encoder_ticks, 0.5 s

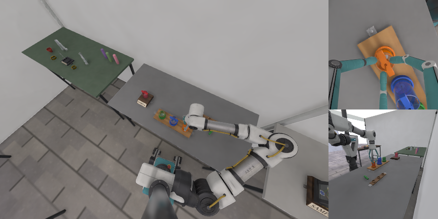R joints 120 40 -105 136 102 -77 -17, 434 -73 80, 0 0 -100, -34 94 0, 31, tips 0 -22 199, 19 11 199, -19 11 199. Torso joints 260. Base. Camera 138 13 942, 40 14 -91, 33 -95 0
3410,2499,852,3596,3211,1166,1856,31,0,-22,199,19,11,199,-19,11,199,260,0,0,2048

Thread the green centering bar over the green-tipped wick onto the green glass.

3465,2556,884,3583,3289,1113,1877,41,0,-26,199,23,13,199,-24,13,199,261,0,0,2048
